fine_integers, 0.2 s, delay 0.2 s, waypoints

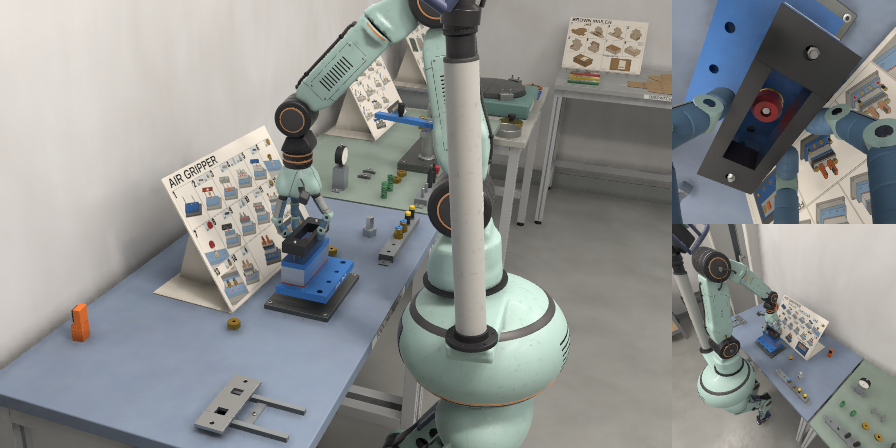R 299 20 139, -1 -3 -100, 100 0 -1, 45, tips 0 -46 147, 17 14 144, -19 14 144. Base. Camera -218 1279 768, 30 -86 -41, -94 -34 3
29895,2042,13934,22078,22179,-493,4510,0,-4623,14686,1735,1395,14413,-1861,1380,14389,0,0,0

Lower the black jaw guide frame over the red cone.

29707,1974,12734,22140,22252,-458,3016,0,-2464,14238,1609,-51,14065,-1935,206,14178,-23,-7,1
